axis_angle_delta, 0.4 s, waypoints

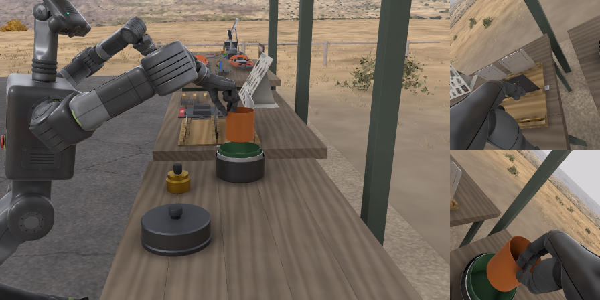R 558 -124 218, 26 0 -97, 97 0 26, 0, tips 15 39 124, 24 54 125, 7 53 126, -10 43 56, -22 42 51. L 477 220 253, 0 0 -100, -100 0 0, 96, tips 15 12 123, 23 -106 124, 6 -106 125, -10 -40 66, -21 -39 60. Camera -15 -1311 511, 41 86 -30, 90 -43 -1

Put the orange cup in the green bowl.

right position: -0.1 0.4 -0.9; rotation: 0.16 -0.10 0.98 0.9; gripper: 0.1; thumb: 0.1 1.6 -0.6; index: -0.2 -0.7 -0.3; middle: -0.1 -1.0 -0.5; ring: 0.0 -0.1 0.0; little: 0.1 0.0 0.0
left position: 0.0 0.0 0.0; rotation: 0.44 -0.90 0.00 0.1; thumb: 0.0 0.0 0.0; index: 0.0 0.0 0.0; ring: 0.0 -0.1 0.0; little: 0.0 0.0 0.0
